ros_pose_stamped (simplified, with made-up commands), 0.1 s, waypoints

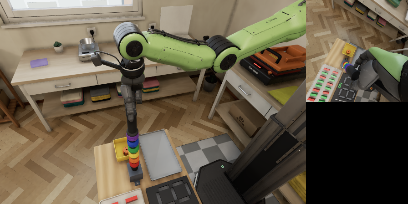R 682 -172 419, 12 57 -81, -22 -78 -58, 40, tips 16 16 125, 24 71 125, 6 72 124, -10 43 55. Base. Camera 772 172 815, -31 -65 -69, -92 38 5
pose: {position: {x: 0.6819, y: -0.1717, z: 0.4188}, orientation: {x: -0.944, y: 0.123, z: -0.022, w: 0.304}}
gripper: {position: 0.0402}
thumb: {thumb_x: 0.0164, thumb_y: 0.0163, thumb_z: 0.1248}
index: {index_x: 0.0242, index_y: 0.0711, index_z: 0.1247}
middle: {middle_x: 0.0056, middle_y: 0.0719, middle_z: 0.1242}
ring: {ring_x: -0.0102, ring_y: 0.0433, ring_z: 0.0555}
base: {forward: 0.0000, left: 0.0000, turn_left: 0.000}

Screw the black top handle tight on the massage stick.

pose: {position: {x: 0.6837, y: -0.1680, z: 0.4189}, orientation: {x: -0.949, y: 0.079, z: -0.012, w: 0.306}}
gripper: {position: 0.0453}
thumb: {thumb_x: 0.0169, thumb_y: 0.0139, thumb_z: 0.1248}
index: {index_x: 0.0242, index_y: 0.0760, index_z: 0.1252}
middle: {middle_x: 0.0056, middle_y: 0.0754, middle_z: 0.1247}
ring: {ring_x: -0.0102, ring_y: 0.0423, ring_z: 0.0575}
base: {forward: -0.0001, left: 0.0000, turn_left: 0.000}
